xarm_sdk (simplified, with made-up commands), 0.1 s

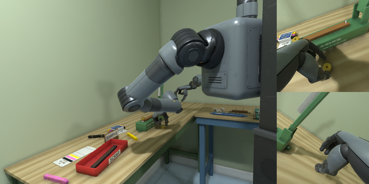R 784 -200 144, 29 19 -94, 80 48 35, 38, tips 17 20 123, 26 74 124, 6 74 124, -13 40 67. L 585 63 35, 15 -34 -93, -80 -60 9, 19, tips 17 -22 124, 26 -70 125, 6 -44 75, -13 -40 67. Camera -396 584 392, 93 -35 -13, -36 -93 -5
right.set_servo_cartesian([783.9, -200.1, 144.0, 159.4, -0.8, 121.2])
right.set_gripper_position(336)
right.move_thumb(16.6, 19.6, 123.5)
right.move_index(26.0, 74.1, 124.3)
right.move_middle(5.6, 74.0, 124.5)
right.move_ring(-13.1, 40.5, 66.7)
left.set_servo_cartesian([584.5, 62.6, 35.2, 174.3, -21.0, -51.0])
left.set_gripper_position(164)
left.move_thumb(16.6, -22.0, 123.7)
left.move_index(25.6, -70.4, 125.0)
left.move_middle(5.6, -43.6, 74.8)
left.move_ring(-13.1, -40.0, 66.6)

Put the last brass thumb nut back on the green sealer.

right.set_servo_cartesian([784.2, -200.1, 143.9, 159.4, -0.8, 121.3])
right.set_gripper_position(338)
right.move_thumb(16.4, 19.5, 123.9)
right.move_index(25.7, 74.2, 124.3)
right.move_middle(5.6, 74.4, 124.5)
right.move_ring(-13.2, 40.6, 67.2)
left.set_servo_cartesian([586.7, 63.3, 20.6, 174.3, -21.1, -50.9])
left.set_gripper_position(166)
left.move_thumb(16.7, -22.0, 123.7)
left.move_index(25.3, -70.5, 125.0)
left.move_middle(5.6, -43.4, 74.6)
left.move_ring(-13.1, -40.0, 66.7)
